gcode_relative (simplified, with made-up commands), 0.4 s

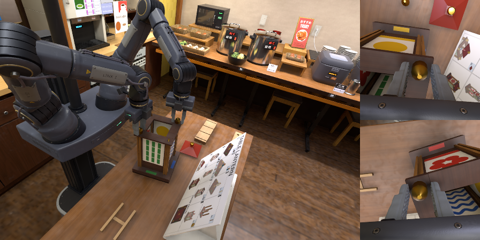R 374 -32 253, 0 1 -100, 1 100 1, 31. L 472 113 252, 0 -1 -100, 97 25 0, 31. Base. Camera 733 -510 772, -30 74 -61, 89 45 11

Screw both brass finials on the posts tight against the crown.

T1 G91 G1 X0.3 Y-0.5 Z0.6 A-0.2 B-0.1 C24.7 S17.3
T2 G91 G1 X0.4 Y-0.8 Z0.2 A0.2 B0.3 C24.7 S17.3
